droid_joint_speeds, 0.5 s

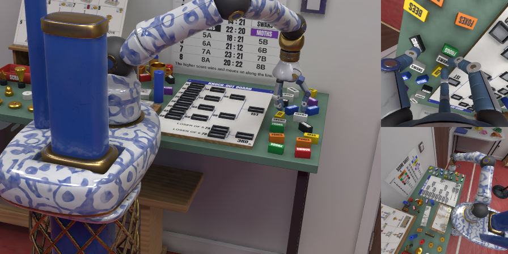R joints -94 -56 -125 84 -49 65 -112, 379 -429 86, 0 0 -100, 0 100 0, 45, tips 0 -60 147, 13 8 147, -13 8 147. Torso joints 583. Base. Camera -1269 -551 764, 88 22 -43, 26 -96 4

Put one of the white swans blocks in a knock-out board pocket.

[-0.11, -0.05, -0.05, 0.14, -0.08, -0.15, 0.22, 0.69, 0.000, 0.000, 0.000, 0.000, 0.000, 0.000, 0.000, 0.000, 0.000, 0.000, 0.001, 0.000, 0.000]
